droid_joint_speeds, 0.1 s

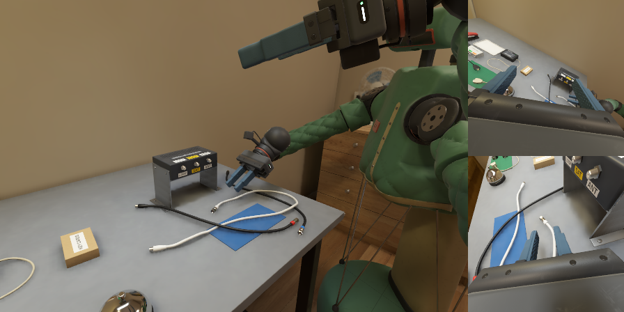R joints 59 10 -70 116 -156 74 47, 660 290 58, 59 60 -54, 71 -70 0, 30. L joints 20 59 41 118 -92 85 4, 578 633 405, 88 -37 -31, -35 -93 12, 110. Torso joints 503. Camera 581 975 383, 11 -94 -32, -99 -12 2

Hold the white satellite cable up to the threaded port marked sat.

[0.09, -0.02, -0.07, -0.31, 0.18, -0.52, -0.27, 0.72, 0.00, 0.00, 0.00, 0.00, 0.00, 0.00, 0.00, 0.00, -0.002]
